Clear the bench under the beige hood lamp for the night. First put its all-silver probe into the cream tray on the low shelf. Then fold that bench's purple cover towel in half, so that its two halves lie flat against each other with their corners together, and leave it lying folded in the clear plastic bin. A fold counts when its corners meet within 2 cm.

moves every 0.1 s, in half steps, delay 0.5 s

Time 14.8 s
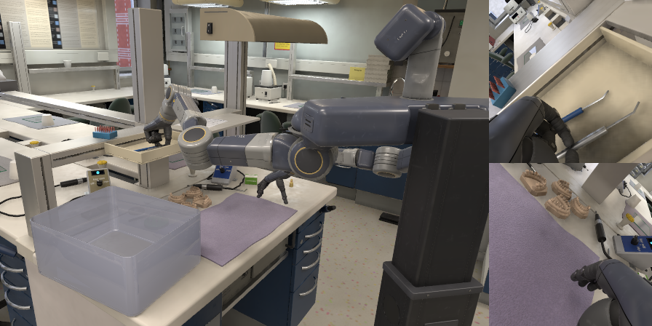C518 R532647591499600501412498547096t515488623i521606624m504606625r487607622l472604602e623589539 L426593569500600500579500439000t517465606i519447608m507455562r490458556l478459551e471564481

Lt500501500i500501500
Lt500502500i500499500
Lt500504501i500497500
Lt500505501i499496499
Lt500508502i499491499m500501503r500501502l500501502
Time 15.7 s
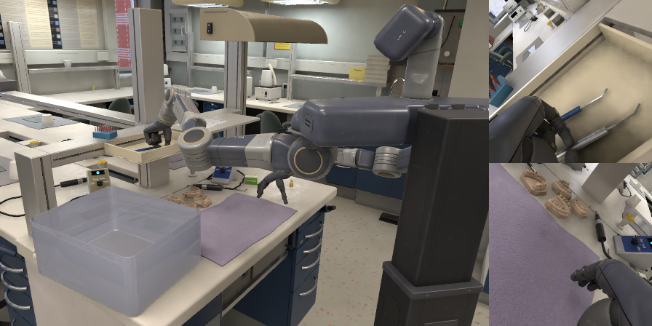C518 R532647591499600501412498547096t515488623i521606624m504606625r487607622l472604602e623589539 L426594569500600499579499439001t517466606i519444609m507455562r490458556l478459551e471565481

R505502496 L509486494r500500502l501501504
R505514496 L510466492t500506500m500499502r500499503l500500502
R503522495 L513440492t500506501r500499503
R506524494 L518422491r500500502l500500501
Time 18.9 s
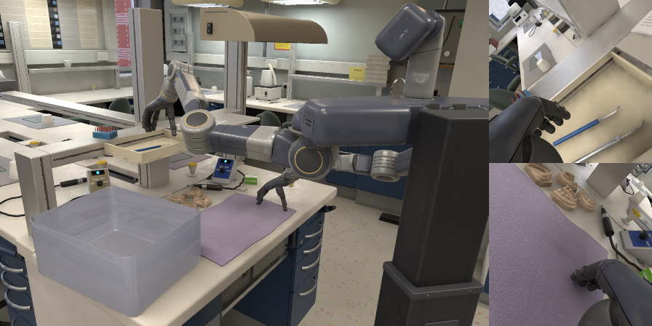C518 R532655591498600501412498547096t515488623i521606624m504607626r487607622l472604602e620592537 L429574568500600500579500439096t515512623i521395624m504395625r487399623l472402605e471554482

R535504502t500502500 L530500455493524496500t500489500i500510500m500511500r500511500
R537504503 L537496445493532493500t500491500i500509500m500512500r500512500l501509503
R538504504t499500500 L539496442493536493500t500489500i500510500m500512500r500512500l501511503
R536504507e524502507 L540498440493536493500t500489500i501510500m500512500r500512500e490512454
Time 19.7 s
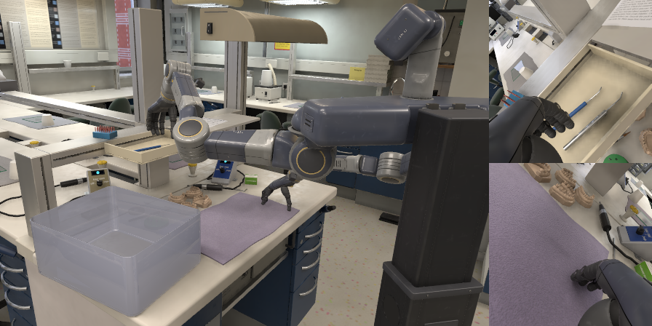C518 R538655592498600501412498547096t517493623i521606624m504608625r487607622l472604602e626594538 L435574557503600495563494423062t515491625i520416626m504413626r487414622l472408608e468557474

R533504537t497500500 L529508450492536494500t500492498i500505499m500503499
R525504527 L523514451493536493500t500499500i500500499m500501500
R517504514t497501500 L518522452491536492500i500498500
L512528453491534492500e502516479
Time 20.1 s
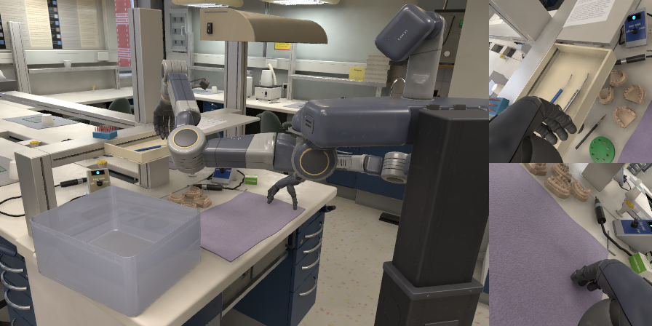C518 R545655598498600501412498547096t517492623i521606624m505607625r487607622l472604602e631594539 L444574543506599487537486408043t515483625i521425626m504424626r487424622l473422609e467561462

L507538454493534493500t500501500e501516481
Rm499499501 L500546457492536494500
L492556461492536494500e502520489
L485560466493534493500e501506488
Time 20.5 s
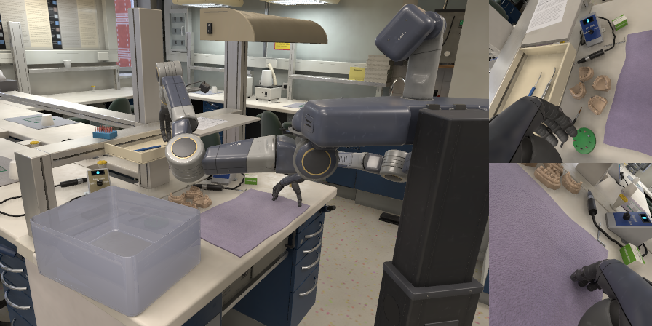C518 R549655604498600500412498547096t516491623i521606624m504606625r487607622l472604602e630592540 L448577533506598481514480403036t515478624i521428625m504426625r487425622l473423609e466564458

L482564466493534493500e501506491
L482564469492534494500e503512499
Rm499500500 L486560474493530496500
L489552481495522497500
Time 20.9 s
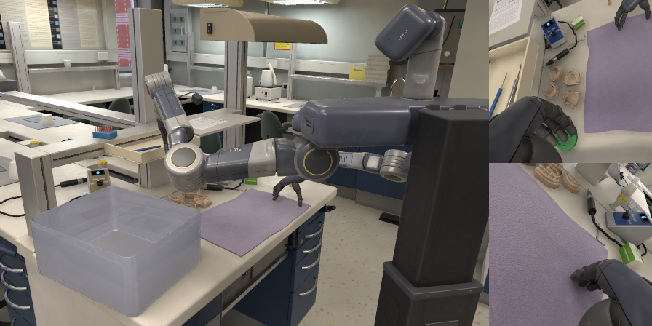C518 R549655604498600501412498547096t515491623i521606624m504606625r487607622l472604602e630592540 L449586524505596473486474404039t515480624i521426625m504426626r487425622l473424609e467568453

L495548489497512498500
L501542496
Rt499501500 L501522498
hold
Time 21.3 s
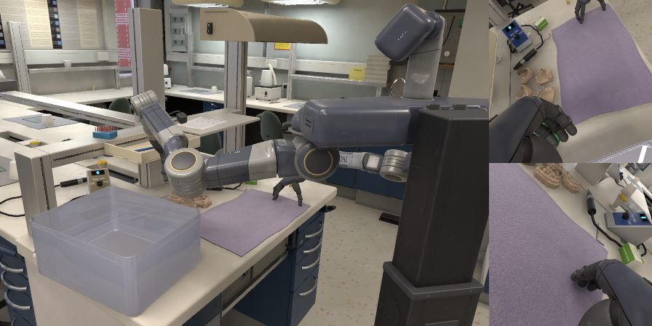C518 R549655604498600501412498547096t515491623i521606624m504606626r487607622l472604602e630592540 L444602516502594466459470414039t515480624i521426625m504426626r487425622l473424609e468572451

L503498499
hold
hold
Rm500499500
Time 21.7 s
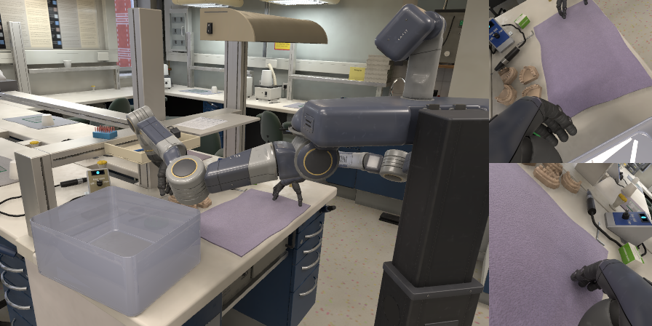C518 R549655604498600501412498547096t515491623i521606624m504606625r487607622l472604602e630592540 L443610514501594465454469417039t515480624i521426625m504426626r487425622l473424609e468575452

hold
hold
Rm501500500
Rm500500501
Rm500500501
Rt499502501m499500500
hold
Rt499501500
hold
hold
Rt500501500
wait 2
Rt500502501m500499500
Rt499501500
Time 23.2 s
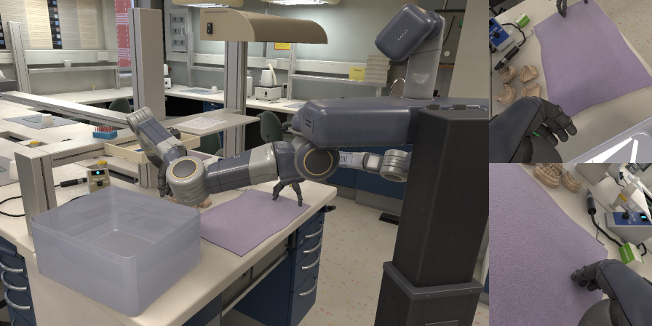C518 R549655604498600501412498547096t515491623i521606624m504606625r487607622l472604602e630592540 L443610514501594465454469417039t515480624i521426625m504426626r487425622l473424609e468576452

hold
Rt500502501
Rt500501501
hold
Rm500500501
Rt499501500
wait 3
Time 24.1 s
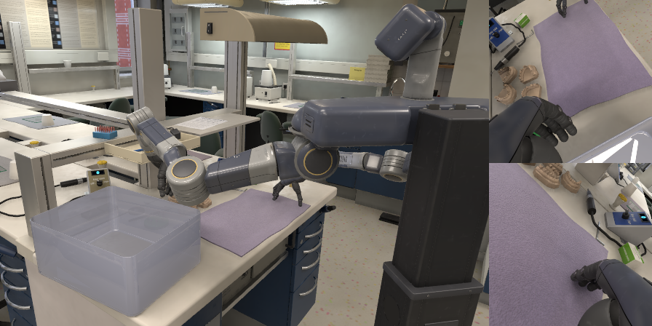C518 R549655604498600501412498547096t516491623i521606624m504606625r487607622l472604602e630592540 L443610514501594465454469417039t515480624i521426625m504426626r487425622l473424609e468576452

L501514496t500496500i500503500m500505500r500505500l500504500
L499530494t500495500i500504500l500505500
L497540493t500495500i500504500m500506500r500505500l500505500
L498544492t500496500i500504500m500506500r500506500l500505500e506516492
L498540492t500496500i500504500m500506500r500505500l500505500
L499530494t500496500i500504500m500506500r500506500l500505500
L499516497t500495500i500504500m500506500r500506500l500505500
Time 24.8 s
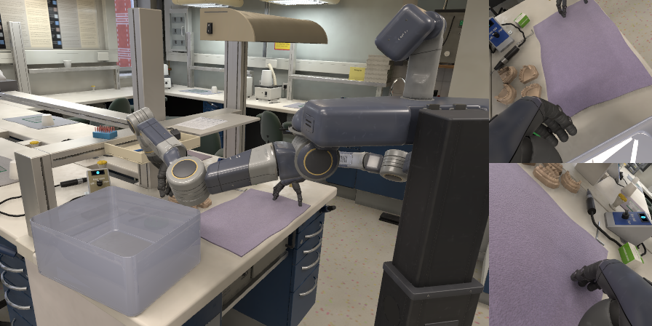C518 R549655604498600501412498547096t516492623i521606624m504607626r487607622l472604602e630592540 L443612514501594465454469417038t515480624i521427625m504427626r487427622l473424609e468577451

Rm500499500 Lt500495500i500504500m500506500r500506500l500505500
Lt500496500i500504501m500506500r500506500l500505500
Lt500495500i500504500m500506499r500506500l500505500
Lt500495500i500505500m500501499r500506500l500505500
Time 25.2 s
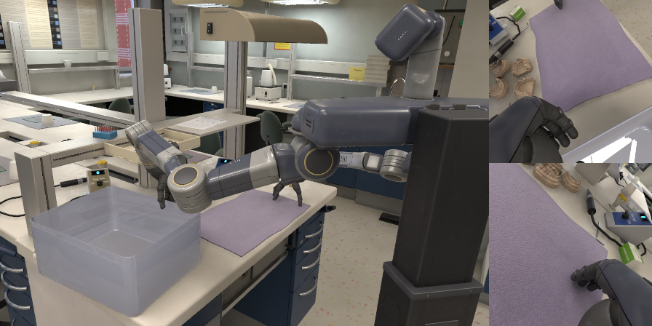C518 R549655604498600501412498547096t516492623i521606624m504606626r487607622l472604602e630592540 L442622513501594465454469417024t515473624i521433625m504436626r487435622l472432609e470581450

L504498498t500495500i500506500m500499499r500506500l500505500
Rm499499500 Lt500495500i500505500r500501499l500506500
Lt500495500i500506500
Lt500500499i500506499e497488498
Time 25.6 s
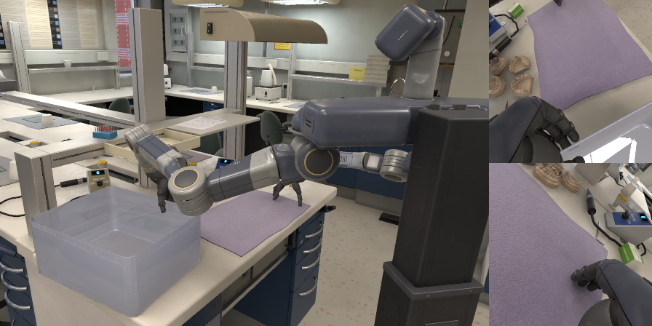C518 R549655604498600501412498547096t516492623i521606624m504606625r487607622l472604602e630592540 L441623513501594465454469417013t515468624i521437626m504442626r487442622l472438609e470581450

Lt500493498i500503499m500501500r500502499e494474491
Lt502478491i499509495m500505498r501503499e491460489
Lt504466483i499515492m500509496r501504498e490448486
Lt505464480i498519491m500509496r501505498e491448492
